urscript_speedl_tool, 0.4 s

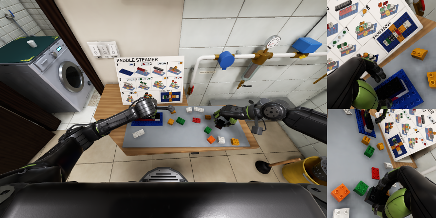R 301 508 278, 0 100 1, -78 0 62, 25, tips 15 26 124, 24 66 126, 7 67 125, -10 43 56, -22 42 51. L -57 531 355, -2 100 1, -1 1 -100, 42, tips 14 -18 124, 24 -75 125, 7 -75 124, -10 -41 59, -22 -41 53. Base. Head 0 54. Camera 608, 0 81 59, 100 0 0

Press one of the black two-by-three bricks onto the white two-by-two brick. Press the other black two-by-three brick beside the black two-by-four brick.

speedl(in_tool([0.111, 0.192, 0.001, 0.01, 0.00, 0.46]), a=5) # right
rq_move(226) # right
set_thumb([0.000, 0.000, 0.000]) # right
set_index([0.000, 0.000, 0.000]) # right
set_middle([0.000, 0.000, 0.000]) # right
set_ring([0.000, 0.000, 0.000]) # right
set_little([0.000, 0.000, 0.000]) # right
speedl(in_tool([-0.193, 0.031, -0.057, 0.01, 0.02, 0.35]), a=5) # left
rq_move(143) # left
set_thumb([0.000, 0.000, 0.000]) # left
set_index([0.000, 0.000, 0.000]) # left
set_middle([0.000, 0.005, 0.003]) # left
set_ring([0.000, 0.004, 0.012]) # left
set_little([0.001, 0.002, 0.012]) # left
set_base([0.000, 0.000, 0.000])
set_head([0.00, 0.00])
